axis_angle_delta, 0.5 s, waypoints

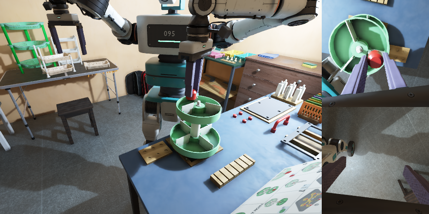R 183 -487 341, 0 0 -100, 0 -100 0, 128. L 392 124 275, 2 0 -100, 89 -46 2, 34. Base. Camera 928 126 517, -85 -18 -50, -21 98 0

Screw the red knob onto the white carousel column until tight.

right position: 0.0 0.0 0.0; rotation: -0.84 -0.54 -0.05 0.1
left position: -3.2 3.1 -1.5; rotation: 0.03 0.07 1.00 10.3; gripper: 2.5
base: 0.0 0.0 0.0
